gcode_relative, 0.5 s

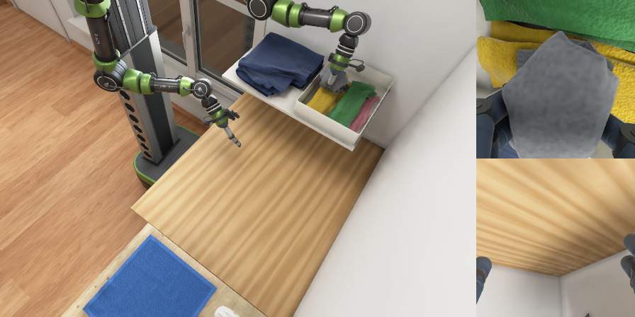R 490 -81 207, 48 35 -81, -59 81 -1, 125, tips 0 -72 145, 12 71 147, -12 71 147. L 755 188 414, 0 22 -97, 0 -97 -22, 21, tips 0 20 146, 12 -19 147, -12 -17 147. Base. Camera 838 -767 1241, -22 47 -85, 86 50 5

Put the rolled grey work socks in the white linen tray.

T1 G91 G1 X0.0 Y0.0 Z0.0 A0.0 B0.0 C0.0 S125.3
T2 G91 G1 X0.4 Y-18.0 Z-21.8 A-2.2 B-0.2 C0.0 S19.6
